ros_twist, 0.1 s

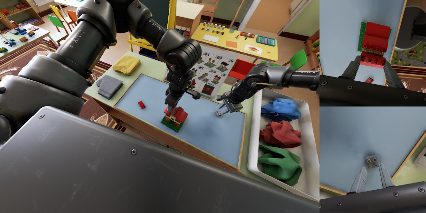R 548 -247 72, 0 0 -100, 86 52 0, 30. L 416 46 178, 0 1 -100, -97 25 0, 56. Base. Camera 127 19 665, 47 16 -87, 33 -95 0

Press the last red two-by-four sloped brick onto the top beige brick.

right_twist: {linear: {x: 0.000, y: 0.000, z: 0.000}, angular: {x: 0.00, y: 0.00, z: 0.00}}
right_gripper: {position: 0.030}
left_twist: {linear: {x: 0.000, y: -0.003, z: -0.020}, angular: {x: -0.03, y: -0.02, z: 0.08}}
left_gripper: {position: 0.047}
cmd_vel: {linear: {x: 0.000, y: 0.000}, angular: {z: 0.00}}
